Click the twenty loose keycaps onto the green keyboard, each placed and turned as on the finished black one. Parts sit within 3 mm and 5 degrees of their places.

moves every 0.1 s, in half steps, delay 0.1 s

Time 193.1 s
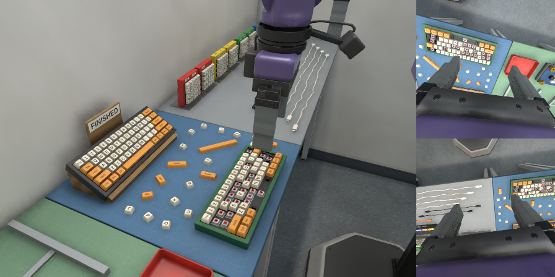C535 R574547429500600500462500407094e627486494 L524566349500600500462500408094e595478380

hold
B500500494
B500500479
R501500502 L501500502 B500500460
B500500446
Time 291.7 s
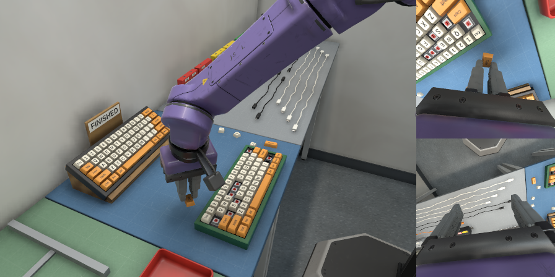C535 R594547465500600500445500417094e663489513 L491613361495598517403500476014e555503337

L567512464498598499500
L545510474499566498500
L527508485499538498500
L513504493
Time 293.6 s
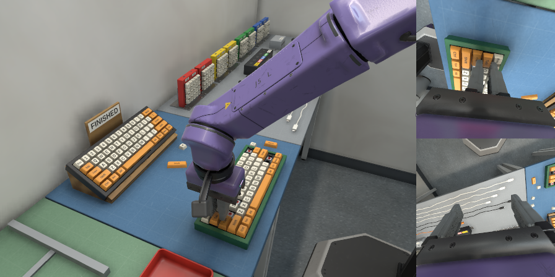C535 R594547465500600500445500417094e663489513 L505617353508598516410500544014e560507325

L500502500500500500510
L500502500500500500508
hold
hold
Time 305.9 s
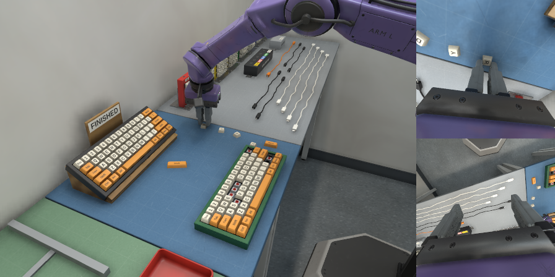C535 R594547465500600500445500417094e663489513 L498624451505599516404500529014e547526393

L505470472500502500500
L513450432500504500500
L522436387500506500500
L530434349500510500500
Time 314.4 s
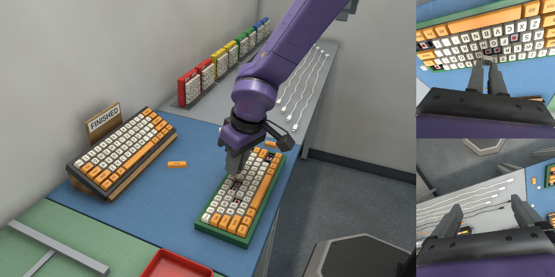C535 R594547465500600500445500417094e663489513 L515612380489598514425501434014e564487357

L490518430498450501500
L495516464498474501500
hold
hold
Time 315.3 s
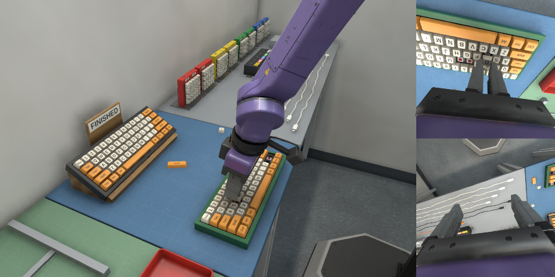C535 R594547465500600500445500417094e663489513 L513615365484598508455500410014e563488356

L500518500
L500514500
hold
hold
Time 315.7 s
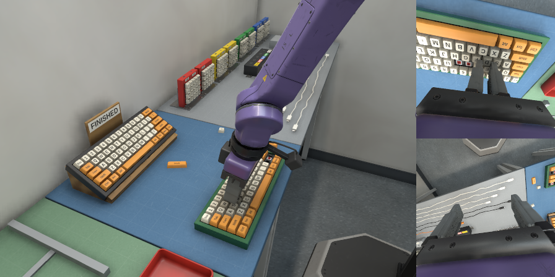C535 R594547465500600500445500417094e663489513 L513617365484598508455500411014e561489356

hold
hold
L500502500500500500510
L500502500500500500508
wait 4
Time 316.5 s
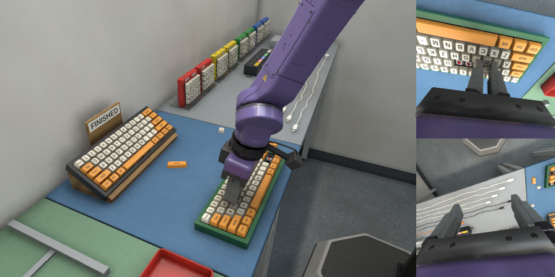C535 R594547465500600500445500417094e663489513 L513617365484598508455500411021e561489356

hold
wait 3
L501496502498500492500
L503492505496500485500
L512492513494500479500
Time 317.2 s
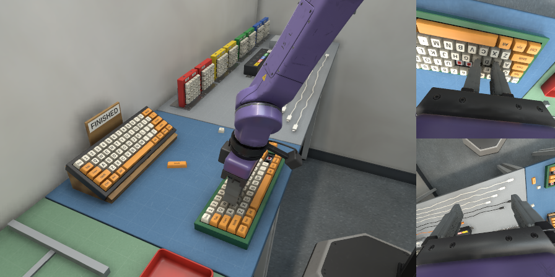C535 R594547465500600500445500417094e663489513 L513617365487599507455501411022e561489356

L522498519496502478500
L519506518498502484500
L511510510
L502518501
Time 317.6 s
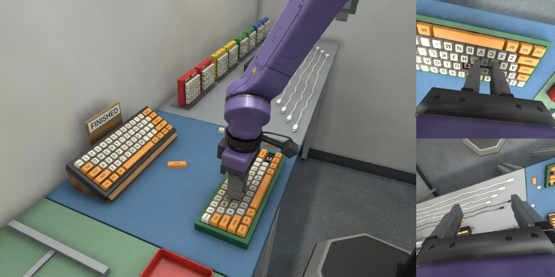C535 R594547465500600500445500417094e663489513 L516617368498600505455504411022e560490361

L499524498
hold
L500522500
hold
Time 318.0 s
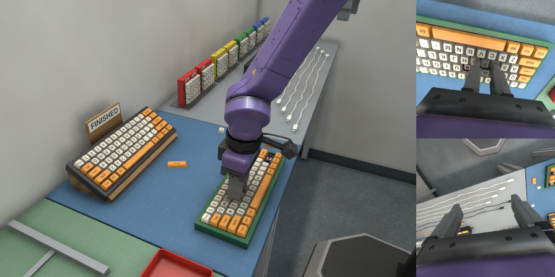C535 R595547465499600500445500417094e663489513 L516618368498600504455503411022e559491362

hold
hold
L499494502
L499470513503506497500
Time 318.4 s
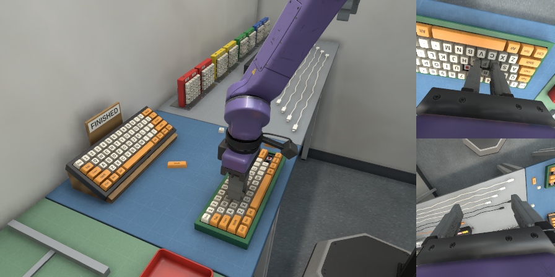C535 R595547465499600500445500417094e663489513 L516618368498600504455502411022e559491363

L495452553504526501500
L494446601503548505500e528474534
L492460651504570509500
L490480681504584509500
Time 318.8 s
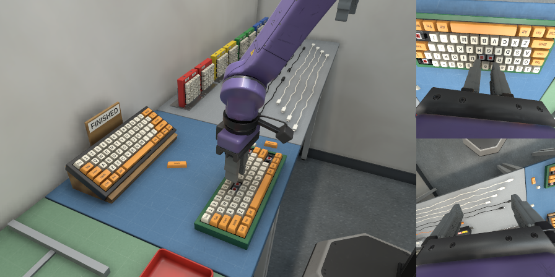C535 R594547465500600500445500417094e663489513 L515611379498600506439503421022e563487364

L489496693506592507500
L488502696508594506500
L489504693510594506500
L492510688512592505500
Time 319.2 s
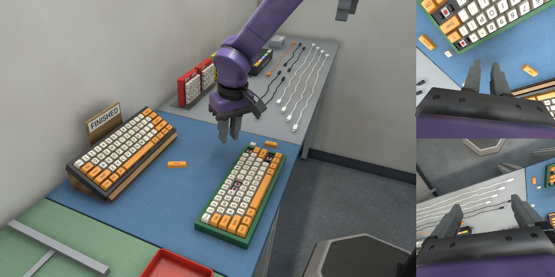C535 R594547465500600500445500417094e663489513 L513609412498599510406502465022e561490375

L494528671512586505500
L493550647511572503500
L494564595507548502500
L494566549504524501500
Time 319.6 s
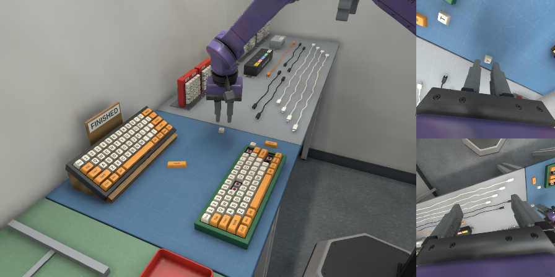C535 R595547465500600500445500417094e663489513 L512615442503599516401501515022e554503385

L497550513
L501530502
L500512500
hold
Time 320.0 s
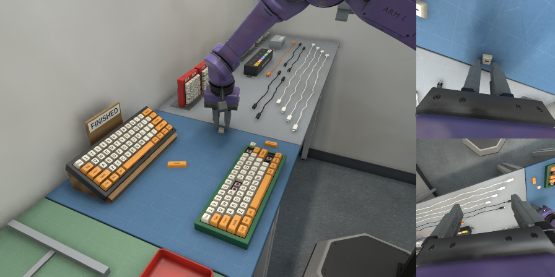C535 R594547465500600500445500417094e663489513 L511623445504599517402500521022e550513389

hold
hold
L499500498
L499500498500500500489
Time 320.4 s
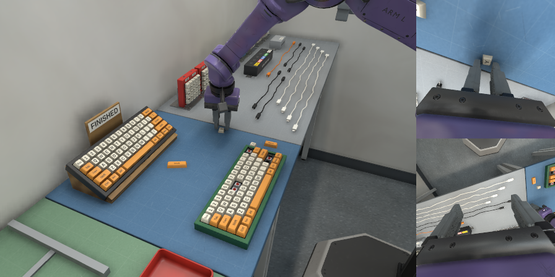C535 R594547465500600500445500417094e663489513 L511624446504598517402500521022e550513389

hold
L500498500
L500494500
L500484494500492500500
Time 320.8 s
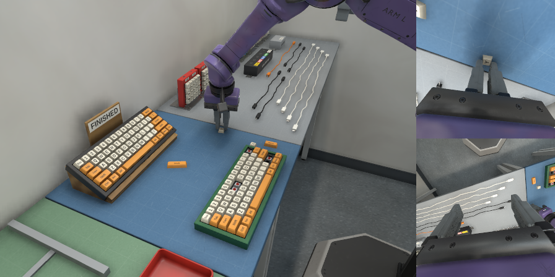C535 R594547465500600500445500417094e663489513 L511623445504598517402500521014e550513389

L500470475500470500500
L498456453500440500500
L497448426500406500500
L498450405500382500500
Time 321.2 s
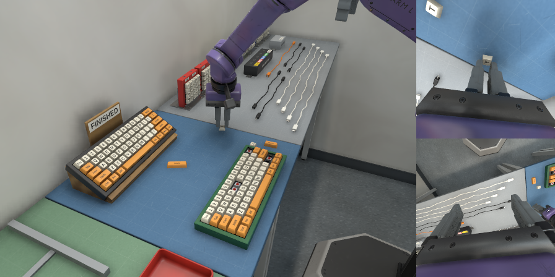C535 R594547465500600500445500417094e663489513 L511618440500598517400500498014e552507388

L497462389500368500500
L498478383500362500500
L499492380500360500500e557462535
L501498378499362498500e551476542
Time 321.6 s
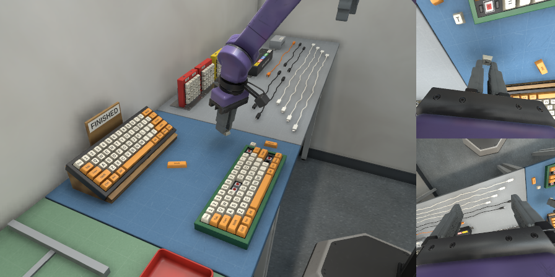C535 R594547465500600500445500417094e663489513 L511612421487598512432500426014e563493387

L503500377499362498500e543488545
L506500376499362498500
L513500377500362500500
L515502378498364501500
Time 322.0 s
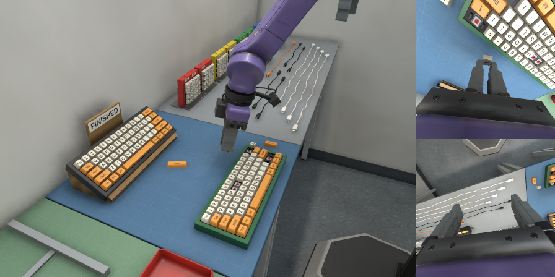C535 R594547465500600500445500417094e663489513 L511611399483599499512501401014e570490394

L519508383498368499500
L517514394499378498500
L516518421500408500500
L509518450500440500500
